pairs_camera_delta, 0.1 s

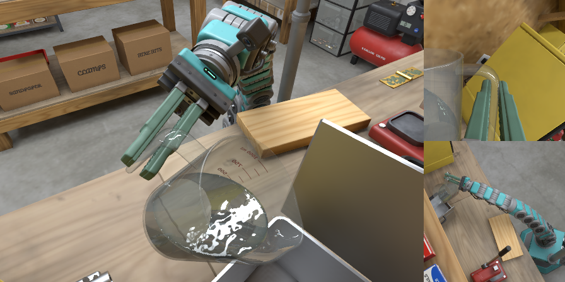R -63 17 261, -39 68 -62, -75 -63 -21, 10. Camera 1362, -1 -71 -70

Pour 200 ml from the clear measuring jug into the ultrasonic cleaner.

position x=+0 y=-1 z=+0 rotation rx=-0.2 ry=+0.3 rz=-0.3 grip=-10
